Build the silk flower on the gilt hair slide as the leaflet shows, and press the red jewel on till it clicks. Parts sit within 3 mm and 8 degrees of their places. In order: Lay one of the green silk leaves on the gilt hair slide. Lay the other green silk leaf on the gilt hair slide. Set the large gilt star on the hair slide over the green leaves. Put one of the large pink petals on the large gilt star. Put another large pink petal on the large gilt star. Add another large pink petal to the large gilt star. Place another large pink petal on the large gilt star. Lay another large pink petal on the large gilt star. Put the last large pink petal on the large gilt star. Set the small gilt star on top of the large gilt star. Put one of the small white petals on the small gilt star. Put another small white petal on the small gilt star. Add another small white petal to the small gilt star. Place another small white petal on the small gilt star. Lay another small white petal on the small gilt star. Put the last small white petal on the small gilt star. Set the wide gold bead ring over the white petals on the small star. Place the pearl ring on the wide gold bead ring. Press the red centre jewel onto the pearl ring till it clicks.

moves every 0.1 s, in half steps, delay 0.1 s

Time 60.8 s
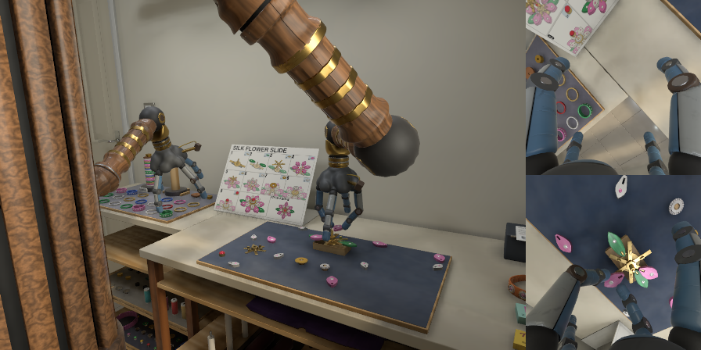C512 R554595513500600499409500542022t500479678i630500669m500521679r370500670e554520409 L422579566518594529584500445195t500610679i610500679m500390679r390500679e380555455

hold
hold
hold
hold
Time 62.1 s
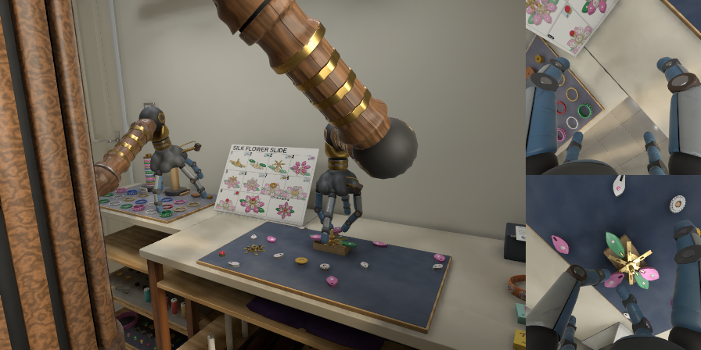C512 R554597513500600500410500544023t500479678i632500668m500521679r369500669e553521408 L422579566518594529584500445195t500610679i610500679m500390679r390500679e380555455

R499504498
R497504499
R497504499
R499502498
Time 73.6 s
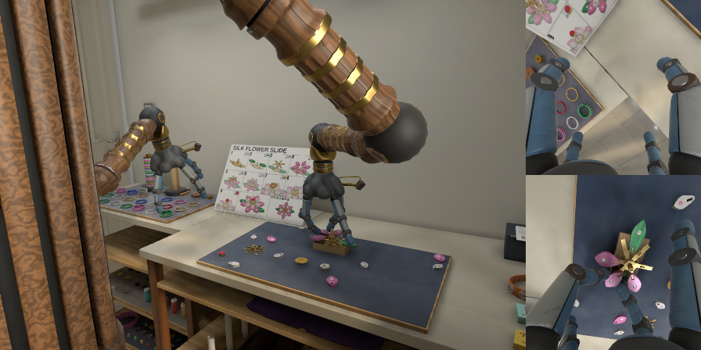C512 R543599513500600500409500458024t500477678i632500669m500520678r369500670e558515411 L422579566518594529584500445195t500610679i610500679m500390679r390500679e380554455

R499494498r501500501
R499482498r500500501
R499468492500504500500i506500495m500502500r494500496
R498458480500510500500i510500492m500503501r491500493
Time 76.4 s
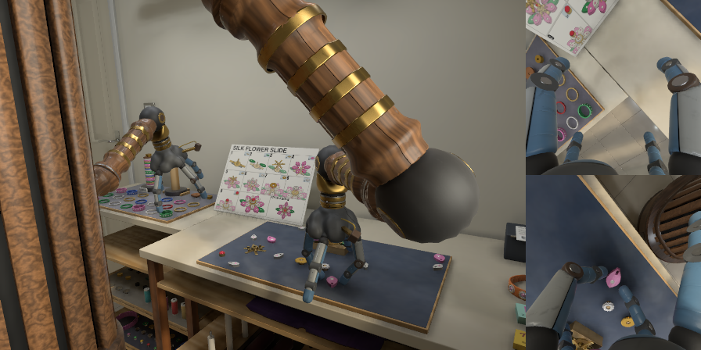C512 R539607455500600500414500550037t500472679i646500657m500528678r354500658e547527351 L422579566518594529584500445195t500610679i610500679m500390679r390500679e380554455

hold
Rt500503500m500498500
Rt500505500m500496500
Rt500506500
Rt500506499m500496500
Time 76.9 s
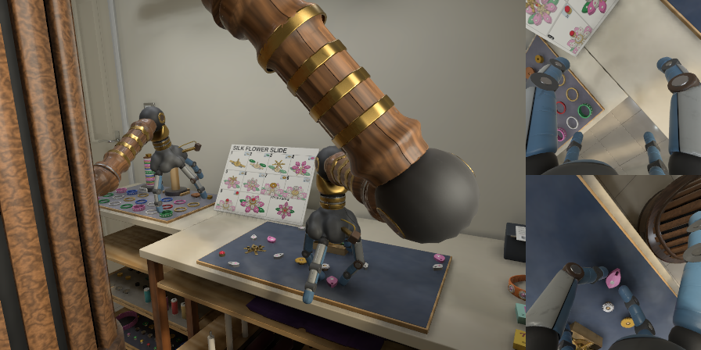C512 R539607454500600500414500550033t500474679i646500657m500527679r354500658e547527351 L422579566518594529584500445195t500610679i610500679m500390679r390500679e380554455

Rt500505500m500496500
Rt500503500m500496500
Rt500500499m500499500
Rt500503498i497500503m500495497r501500501
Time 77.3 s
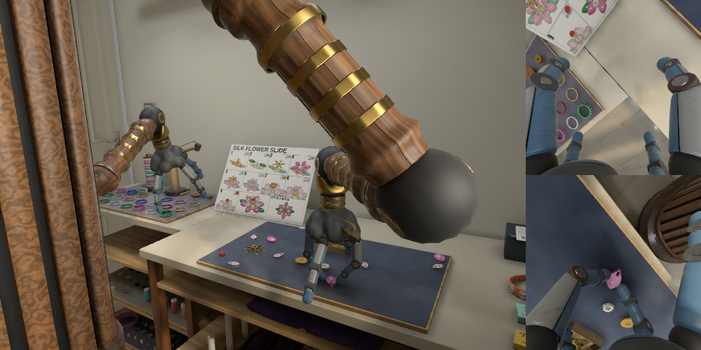C512 R539607455500600500414500550024t500480679i646500657m500523679r354500658e547527351 L422579566518594529584500445195t500610679i610500679m500390679r390500679e380554455

R500498500500502500500i493500506m500495497r505500504
R500482500500504500500t500504498i492500506m500495497r507500506
R499462503500508500500t500504498i492500506r507500506
R507444521500526500500i492500506m500496498r508500506
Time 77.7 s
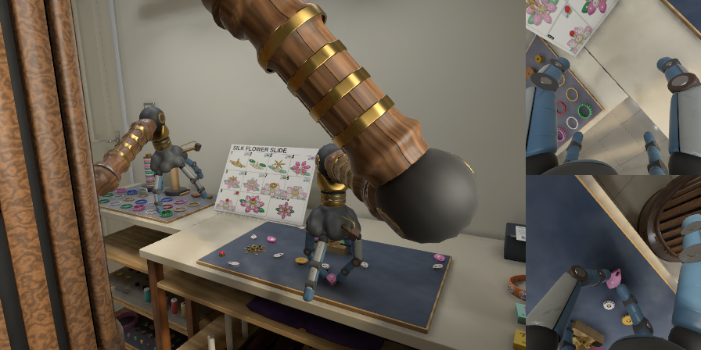C512 R540605455500600500415500552022t500480678i639500663m500522678r359500662e547527351 L422579566518594529584500445195t500610679i610500679m500390679r390500679e380554455

R515436541500548500500i493500505r505500504e475534546
R522452564499564498500i493500505e462548571
R527470579499572498500i493500504r503500502
R531486585500572500500i495500503r501500501
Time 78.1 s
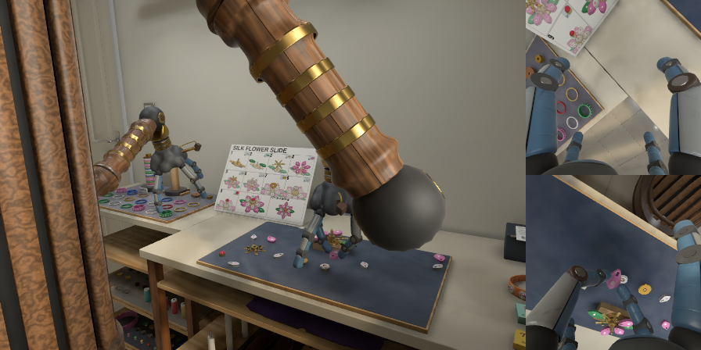C512 R544593466500600500442500581022t500480678i631500669m500522678r365500667e542533360 L422579566518594529584500446195t500610679i610500679m500390679r390500679e380555455

R530496583499570498500
R530500583499570498500r501500500e519492586
R531500585501570497500i499500501r499500499e552464578
R536500585503572497500e536470579
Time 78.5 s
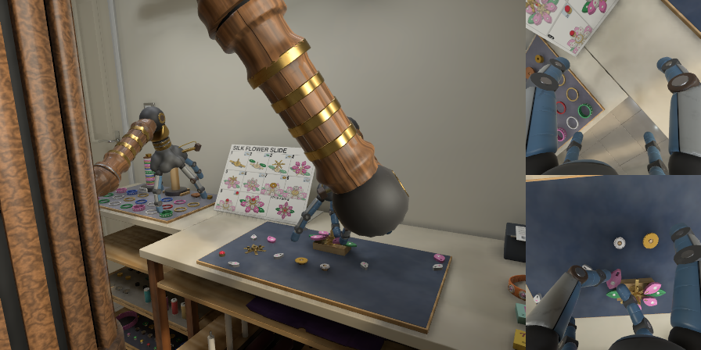C512 R551592485499600499493501600022t500480678i627500671m500522678r367500668e540537380 L422579566518594529584500446195t500610679i610500679m500390679r390500679e380555455

R533502584503570497500r503500502e509484581
R523508566503556497500e498492566
R514512544503538497500
R507510521504522499500
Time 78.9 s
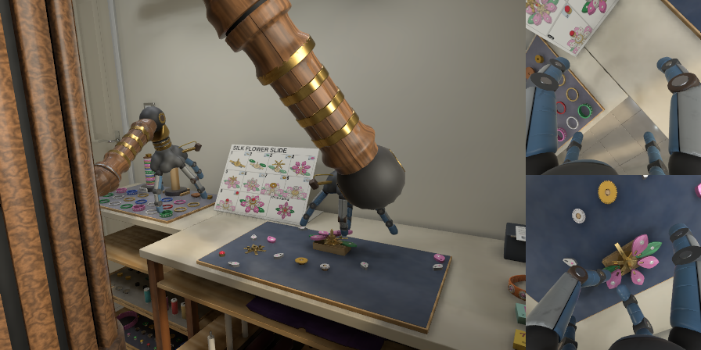C512 R558594501499600499539502592022t500480678i626500672m500522678r369500669e544532397 L422579566518594529584500445195t500610679i610500679m500390679r390500679e380554455

R502502506
hold
hold
hold
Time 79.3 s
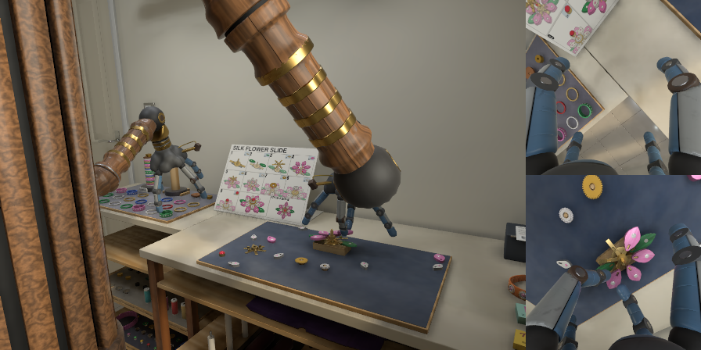C512 R558595503499600500545500589022t500480678i626500672m500522678r370500670e543532400 L422579566518594529584500445195t500610679i610500679m500390679r390500679e380554455

hold
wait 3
R499500498500498500500
R500504500500492500500
R499508503500486500500
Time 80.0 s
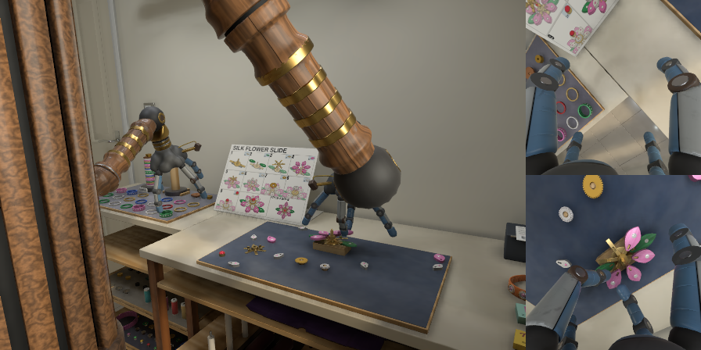C512 R558595503499600500543500590022t500480678i626500672m500522678r370500670e543532400 L422579566518594529584500445195t500610679i610500679m500390679r390500679e380554455

R498508501
R499506498
R499504498
R497502499
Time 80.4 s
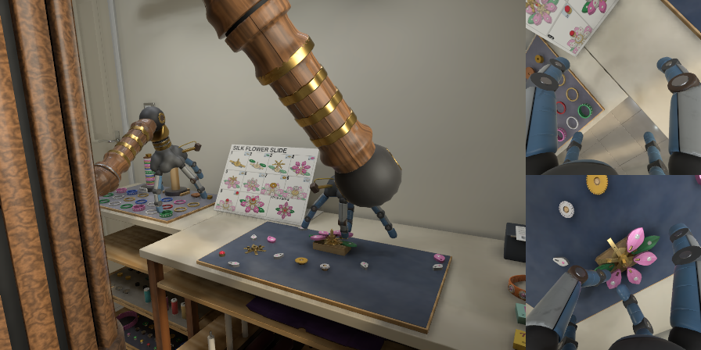C512 R559597503499600500538500592022t500480678i626500672m500522678r370500670e544532400 L422579566518594529584500445195t500610679i610500679m500390679r390500679e380554455

R497504499
R497504499
R497504499
hold
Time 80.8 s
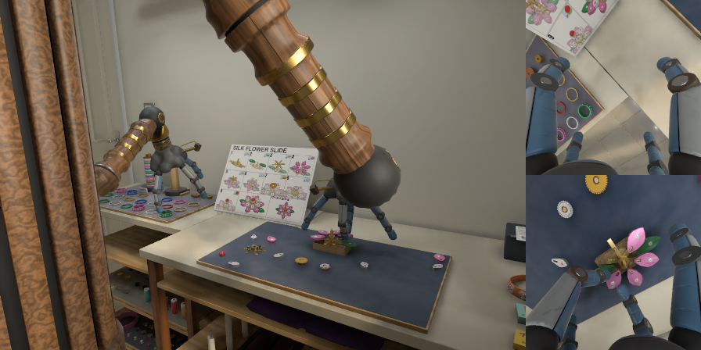C512 R558598503499600500538500592022t500480678i626500672m500522678r370500670e543532400 L422579566518594529584500445195t500610679i610500679m500390679r390500679e380554455

R499500498
hold
hold
Rt500503499m500497499r501500500
Rt500501500m500499500
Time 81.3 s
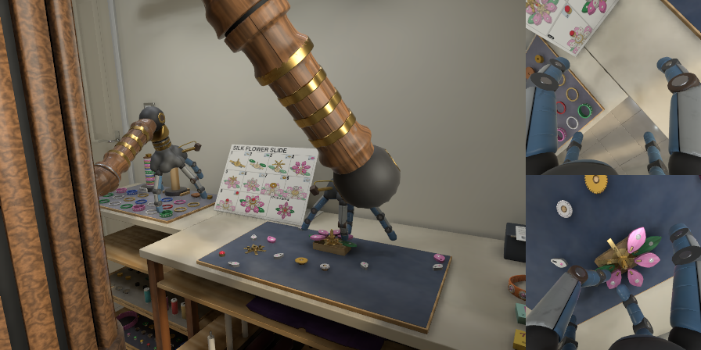C512 R558599503499600500538500592022t500480678i626500672m500522678r370500670e543532400 L422579566518594529584500445195t500610679i610500679m500390679r390500679e380554455

Rt500499500m500501500r499500500
Rt500498500
Rt500498499m500502499
Rt500498500
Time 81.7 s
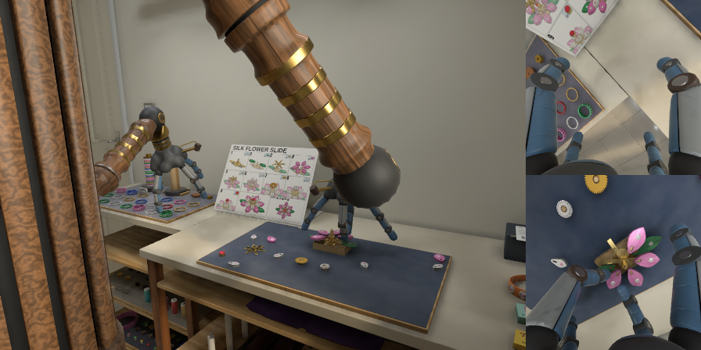C512 R559599503499600500538500592025t500478678i626500672m500523678r369500670e543532400 L422579566518594529584500445195t500610679i610500679m500390679r390500679e380554455

Rt500498500i501500499m500502500r498500499
Rt500497501i510500493m500501501r492500494
R497496499i515500490r491500493
R497486499i514500490
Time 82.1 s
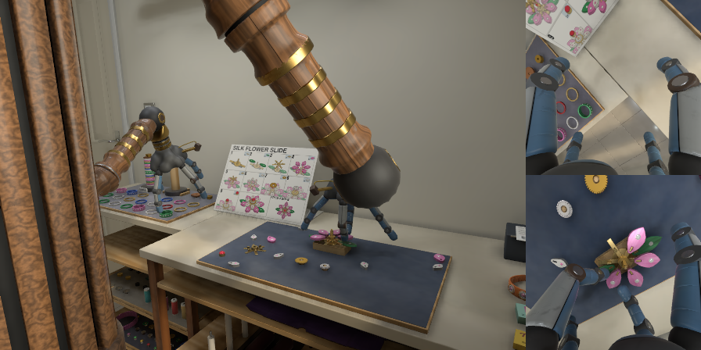C512 R558599503499600500538500592029t500476679i631500669m500525678r366500668e543532400 L422579566518594529584500445195t500610679i610500679m500390679r390500679e380554455

R501474497500496500500t500499500i510500492
R517468493500486500500i505500496r495500496
R535470485500472500500
R564480476500450500500i508500493r495500496e550462484
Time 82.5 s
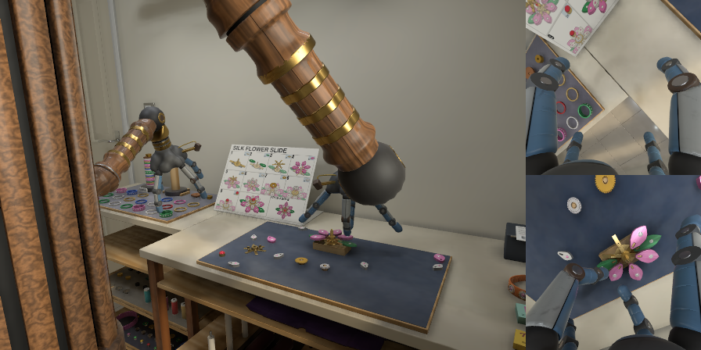C512 R561593502500600500531500595031t500475679i641500662m500525679r362500665e545531399 L422579566519594529584500445195t500610679i610500679m500390679r390500679e380554455

R586490466500434500500i505500496r495500496e562452476
R597496463500428500500r495500495
R597496463500428500500
R597496463500428500500r496500496
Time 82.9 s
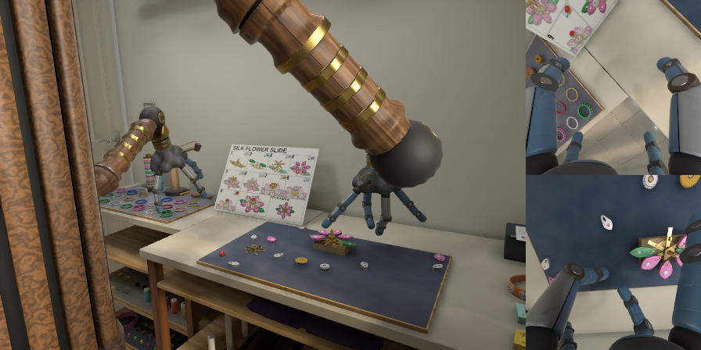C512 R581592495500600500480500598031t500475679i646500658m500525679r358500661e557522394 L422579566518594529584500445195t500610679i610500679m500390679r390500679e380555455

R593498464500428500500r497500497
R593498464500428500500r497500497e543448489
R593502464502428499500e540448494
R592512465502428499500r497500497
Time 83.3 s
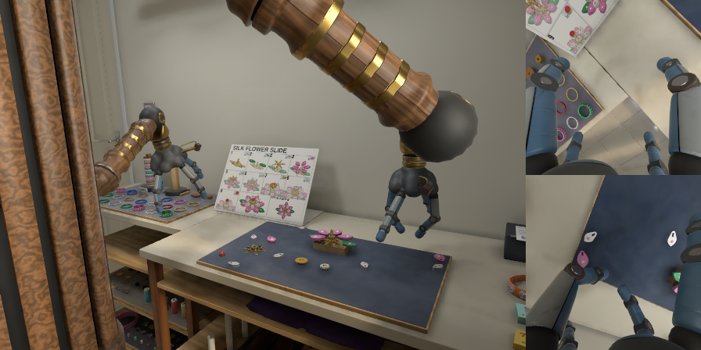C512 R602592487499600499430500572031t500475679i646500657m500525679r360500663e567511390 L422579566518594529584500445195t500610679i610500679m500390679r390500679e380554455

R580526468501434497500r497500497
R550534480501454497500r497500497
R520534491499474498500
R503520497
